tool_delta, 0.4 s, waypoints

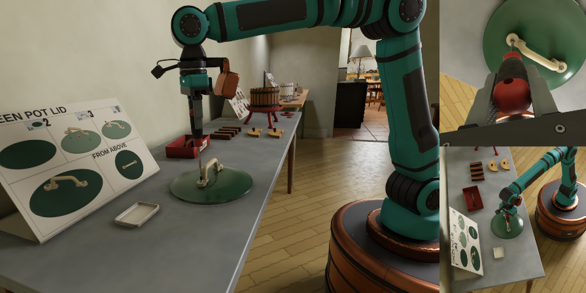R -67 113 612, 0 100 1, -36 -1 93, 31. Camera 319, -1 28 96, 100 5 0

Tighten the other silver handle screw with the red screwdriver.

R500501493500500494490
